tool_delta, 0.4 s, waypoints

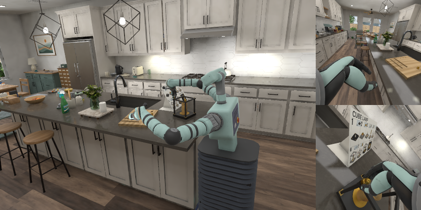R 128 585 1984, -1 100 -1, 47 1 88, 13, tips 12 27 104, 20 53 105, 6 53 104. L -186 536 1349, 21 64 74, 96 0 -27, 13, tips 13 -21 104, 13 -58 106, 6 -37 62. Base. Camera 786, -2 31 95, 100 6 0

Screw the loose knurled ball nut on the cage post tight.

R500501499499500510505t500497500i500503500m500503500 L500500500500500500499t500501500i500501500m500500500 B500500500
